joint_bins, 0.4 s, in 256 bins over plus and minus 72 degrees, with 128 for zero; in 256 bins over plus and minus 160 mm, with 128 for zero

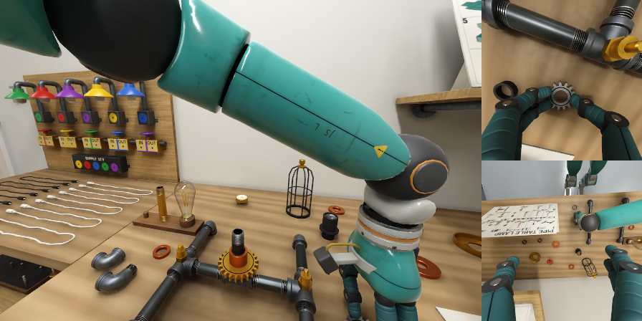R joints 121 62 -75 77 -65 112 137, 460 -212 481, 0 0 -100, 0 100 0, 126, tips 0 -75 146, 12 74 147, -12 74 147. L joints 96 9 -101 67 -82 63 92, 428 -100 22, 0 -1 -100, 96 26 0, 27, tips 0 21 145, 12 -23 146, -12 -23 146. Torso joints 487. Base. Head 14 15. Camera 198 23 313, 94 24 -25, 25 -97 0

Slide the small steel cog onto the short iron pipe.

128 128 128 128 128 128 128 255 128 128 128 128 128 128 128 128 128 136 134 130 137 133 131 120 25 128 125 127 128 130 127 128 131 127 128 128 128 128 128 128
